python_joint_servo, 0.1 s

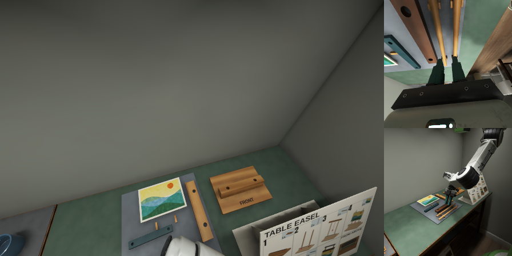R joints -117 61 125 121 -26 -98 -133, 470 258 97, -17 42 -89, -91 -41 -2, 22. Torso joints 600. Base. Camera 522 196 721, 68 0 -73, 1 -100 0
arm.servo_j([-2.036, 1.057, 2.175, 2.117, -0.459, -1.711, -2.317])
arm.gripper.move(0.022)
torso.move(0.600)
base.move(0.000, 0.000, 0.000)

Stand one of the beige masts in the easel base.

arm.servo_j([-2.001, 1.047, 2.277, 2.085, -0.313, -1.744, -2.360])
